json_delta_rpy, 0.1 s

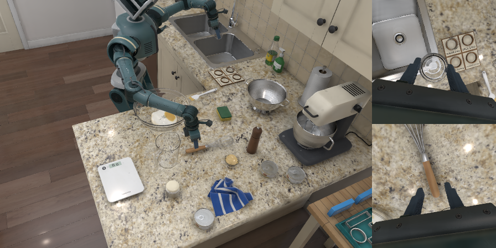R 566 -493 80, 15 10 -98, 54 -84 0, 45. L 457 353 231, 37 11 -92, 29 -96 0, 56. Base. Camera 796 -1510 1240, -19 68 -70, 95 32 5

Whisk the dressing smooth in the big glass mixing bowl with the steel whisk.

{"right": {"position": {"x": 1.1, "y": 2.4, "z": -15.0}, "rotation": {"roll": 0.0, "pitch": -0.1, "yaw": 1.2}, "grip": 0.40}, "left": {"grip": 0.42}}
